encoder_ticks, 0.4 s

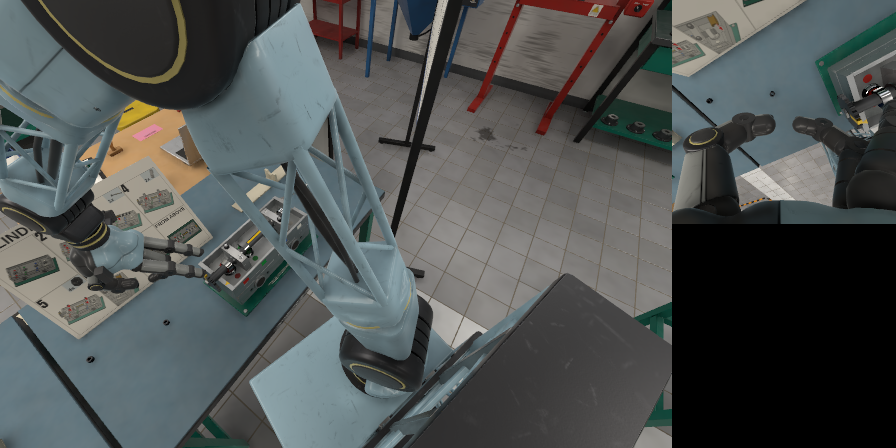R joints -32 17 5 117 -2 47 145, 498 327 178, -1 0 -100, -29 -96 0, 20, tips 0 -23 158, 30 125 157, 0 21 161, -30 124 157. Torso joints 476. Base. Camera -1 158 780, 48 -37 -79, -61 -79 0
1687,2238,2110,3379,2030,2579,3697,20,0,-23,158,30,125,157,0,21,161,-30,124,157,476,0,0,2048

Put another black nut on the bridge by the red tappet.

1629,2344,2137,3308,2001,2543,3677,20,0,-23,157,30,125,157,0,20,160,-30,124,157,476,0,0,2048
